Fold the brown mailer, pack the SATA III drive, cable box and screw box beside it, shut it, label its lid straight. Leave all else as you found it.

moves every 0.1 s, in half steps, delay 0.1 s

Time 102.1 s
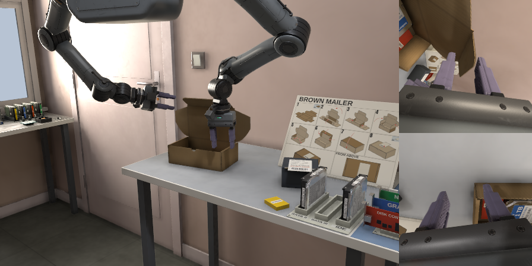C515 R518604586504600501405504531058e568505541 L469570645592526529513410541035e354498637

R546502411501474501500 L485512524472482503500e494488506
R548500413501474501500 L486512526472482503500
R546500414503476503500 L486510526472484503500
R546500414503476503500 L486512523470484502500
R546500414504474501500 L485512524470482502500
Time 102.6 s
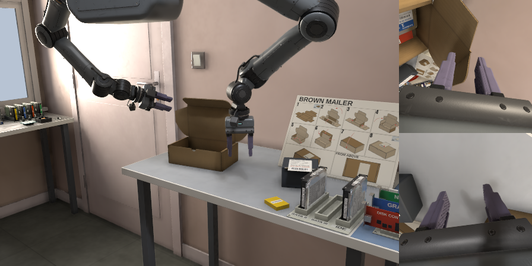C515 R532604559501600504400501505058e581490511 L464574652585539535505428569035e351494638

R548500413504474501500 L485512524472482503500
R546500411501474501500 L485512524472484503500
R546500414503474500500 L486512523472484503500
R545506416504474501500 L488512524472484503500
R542526418503474503500 L492514523470484502500
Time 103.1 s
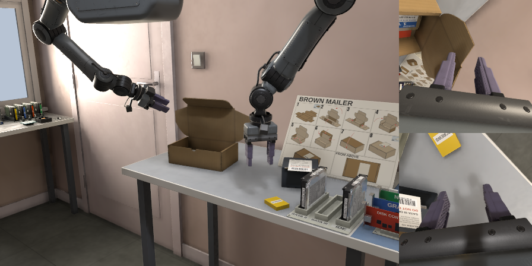C515 R544604537499600507402501482058e582478495 L460577658579550536495447585035e349491639

R538546428503474503500 L493516524470482502500
R533564440504474501500e496520507 L496516524472482503500
R527570451503476500500 L502518521472484503500
R515546473503484500500 L508518521472484503500
L509520520469484504500
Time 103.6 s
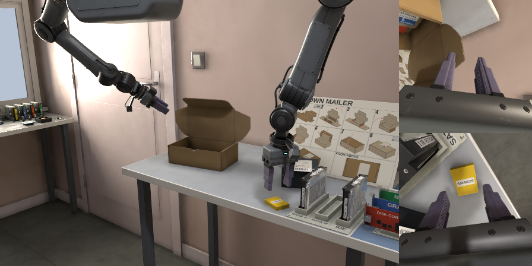C515 R554617518496599509409500459058e581478492 L459581665572562533481472594035e350490641

L509518517469484504500
L509518517473484502500e520498517
L506510511484490502500e516498512
hold
hold
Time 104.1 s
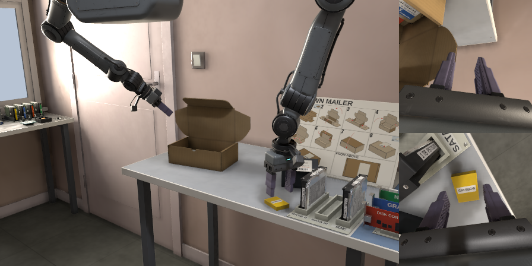C515 R555619517495599510410500457058e580479492 L461586669566570526468495595035e355490644

hold
R501524496
R501546493
R497544494
R499532499
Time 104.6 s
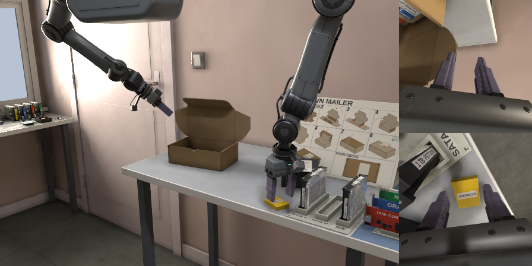C515 R555624517495599510410500457058e579483494 L461586669566571526468495595035e355490644

R501520499
R500512500
R500506500
hold
hold
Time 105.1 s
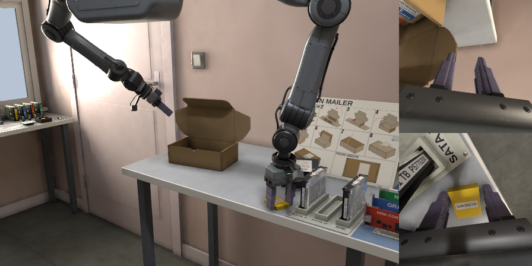C515 R554630516495599510410500457058e578488496 L461586669566571526468495595035e355490644

R500500500499500499497
hold
hold
hold
R500500500500500500497
